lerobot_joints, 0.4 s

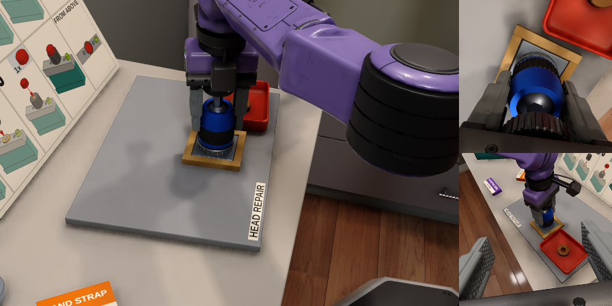R joints 142 74 68 143 98 43 0, 380 -63 310, 43 76 -50, 87 -49 2, 94. L joints 98 39 80 98 -53 -102 -163, 509 133 74, 0 0 -100, -96 -27 0, 51. Torso joints 728. Base. Camera 415 803 570, 8 -77 -64, -99 -16 6
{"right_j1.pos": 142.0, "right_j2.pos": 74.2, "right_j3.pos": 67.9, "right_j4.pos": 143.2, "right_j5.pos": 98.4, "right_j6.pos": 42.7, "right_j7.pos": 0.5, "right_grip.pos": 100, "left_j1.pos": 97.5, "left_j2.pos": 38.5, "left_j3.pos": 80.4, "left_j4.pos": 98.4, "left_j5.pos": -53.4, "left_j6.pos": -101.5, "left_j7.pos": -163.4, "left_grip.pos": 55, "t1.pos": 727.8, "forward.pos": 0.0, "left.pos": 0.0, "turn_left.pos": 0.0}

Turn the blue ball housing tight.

{"right_j1.pos": 142.0, "right_j2.pos": 74.2, "right_j3.pos": 67.9, "right_j4.pos": 143.2, "right_j5.pos": 98.4, "right_j6.pos": 42.8, "right_j7.pos": 0.5, "right_grip.pos": 100, "left_j1.pos": 97.4, "left_j2.pos": 38.5, "left_j3.pos": 80.3, "left_j4.pos": 98.5, "left_j5.pos": -53.6, "left_j6.pos": -101.4, "left_j7.pos": -163.5, "left_grip.pos": 69, "t1.pos": 727.7, "forward.pos": -0.2, "left.pos": 0.0, "turn_left.pos": 0.0}
